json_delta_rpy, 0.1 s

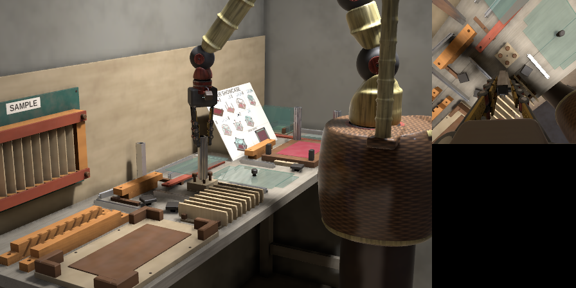R 586 108 1052, 1 0 -100, -74 -68 0, 30. Base. Camera -315 1939 1556, 41 -88 -25, -91 -42 -1

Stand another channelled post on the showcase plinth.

{"arm": {"position": {"x": -2.0, "y": -19.3, "z": 11.2}, "rotation": {"roll": -0.4, "pitch": -0.2, "yaw": 1.1}, "grip": 0.00}}
